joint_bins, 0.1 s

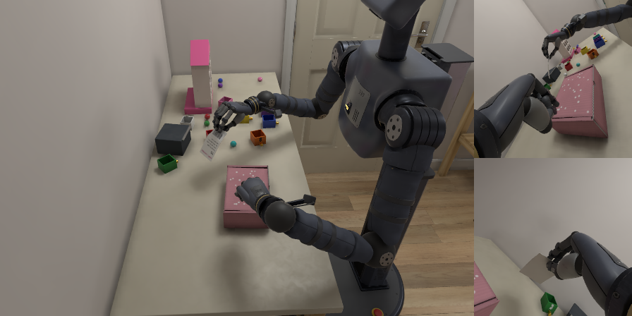R joints 1 30 -12 126 42 -26 -8, 524 -121 196, 68 45 -59, 49 33 81, 0, tips 15 42 123, 21 53 125, 4 53 124, -12 50 121, -27 51 109. L joints 9 19 8 114 82 -88 -51, 450 154 129, 16 -48 -87, -27 82 -50, 0, tips 21 -44 80, 18 -47 124, 6 -44 74, -10 -40 67, -22 -38 60. Torso joints 710. Base. Camera 541 875 849, -6 -79 -62, -100 9 -2

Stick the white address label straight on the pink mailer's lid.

138 142 112 125 147 139 121 0 128 128 128 128 128 128 128 128 128 128 128 128 128 128 128 128 128 128 128 128 128 128 0 128 128 128 128 128 128 128 128 128 128 128 128 128 128 128 128 128 128 128
